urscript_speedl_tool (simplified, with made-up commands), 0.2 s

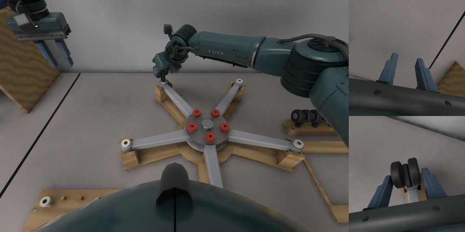R -48 367 559, -37 79 50, 81 0 59, 54. L -329 256 430, 0 100 0, -99 0 -15, 33. Base. Head 0 49. Camera 528, 0 76 65, 100 0 0

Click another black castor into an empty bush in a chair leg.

right: speedl(in_tool([0.067, 0.009, -0.094, 0.00, 0.00, 0.00]), a=5)
right: rq_move(130)
left: speedl(in_tool([0.000, 0.000, 0.000, 0.00, 0.00, 0.00]), a=5)
left: rq_move(178)
set_base([0.000, 0.000, 0.00])
set_head([0.00, 0.00])
